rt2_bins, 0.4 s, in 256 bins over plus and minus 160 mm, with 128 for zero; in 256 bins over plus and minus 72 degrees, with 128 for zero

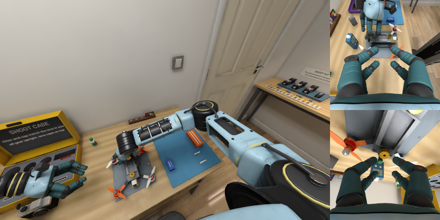R 469 34 898, 37 17 -91, -41 91 0, 31, tips 19 -24 131, 19 24 131, -19 24 131, -19 -24 131. L 394 194 989, -2 -79 -62, -100 2 0, 26, tips 19 21 131, 19 -21 131, -19 -21 131, -19 21 131. Base. Camera 129 -34 1456, 67 -32 -67, -42 -91 0

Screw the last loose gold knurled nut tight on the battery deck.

0 128 127 117 128 129 128 182 128 128 128 128 128 128 128 128 128 128 128 128 128 128 128 128 128 128 197 128 128 128 128 128 128 128 128 128 128 128 128 128 128 128
